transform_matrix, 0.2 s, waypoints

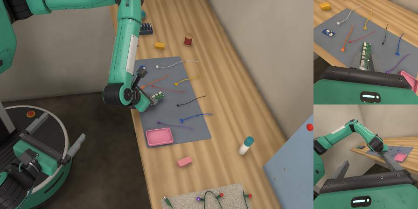R 540 -28 198, -13 99 -7, 98 11 -14, 110. L 622 321 39, 22 72 -66, 95 -30 -2, 29. Camera 921 -278 870, -25 56 -79, 84 53 10
right matrix: 0.129 0.984 -0.125 0.540 0.086 0.114 0.990 -0.028 0.988 -0.139 -0.070 0.198; gripper: 0.110
left matrix: 0.216 0.952 0.216 0.622 0.619 -0.305 0.724 0.321 0.755 -0.023 -0.655 0.039; gripper: 0.029

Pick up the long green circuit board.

right matrix: 0.129 0.984 -0.125 0.540 0.086 0.115 0.990 -0.028 0.988 -0.138 -0.070 0.198
left matrix: 0.311 0.891 0.331 0.623 0.583 -0.454 0.674 0.320 0.751 -0.017 -0.661 0.038; gripper: 0.022
